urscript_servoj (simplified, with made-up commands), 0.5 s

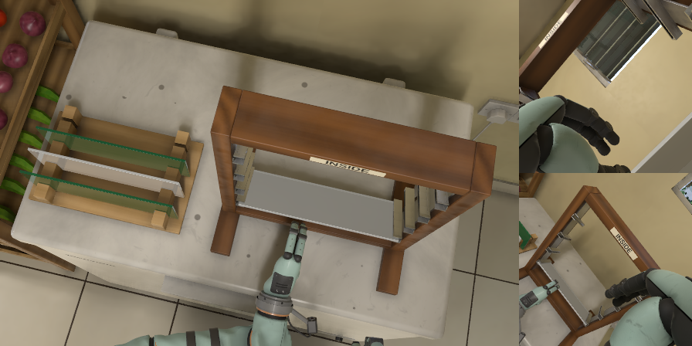R joints 131 74 -58 119 -118 132 -149, 311 -145 1353, 0 0 -100, 100 0 0, 81, tips 13 -10 103, 18 89 104, 3 90 105. L joints 55 10 -73 81 -34 -88 127, 556 -90 999, 93 -13 -34, -34 4 -94, 20, tips 13 -23 105, 21 -56 105, 6 -56 105. Torso joints 285. Base. Camera 347 -17 2026, 29 0 -96, 8 -100 2
right: servoj([2.2785, 1.2950, -1.0133, 2.0856, -2.0661, 2.3062, -2.6059])
right: rq_move(0)
right: set_thumb([0.013, -0.010, 0.103])
right: set_index([0.018, 0.089, 0.104])
right: set_middle([0.003, 0.090, 0.105])
left: servoj([0.9610, 0.1751, -1.2752, 1.4135, -0.5859, -1.5352, 2.2180])
left: rq_move(192)
left: set_thumb([0.013, -0.023, 0.105])
left: set_index([0.021, -0.056, 0.105])
left: set_middle([0.006, -0.056, 0.105])
set_torso([0.285])
set_base([0.000, 0.000, 0.0000])

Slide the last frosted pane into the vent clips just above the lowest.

right: servoj([2.2782, 1.2965, -1.0135, 2.0863, -2.0661, 2.3063, -2.6068])
left: servoj([0.8990, 0.5671, -1.0809, 1.9058, -0.0724, -1.4548, 1.8580])
left: rq_move(191)
left: set_thumb([0.013, -0.023, 0.104])
left: set_middle([0.005, -0.056, 0.105])
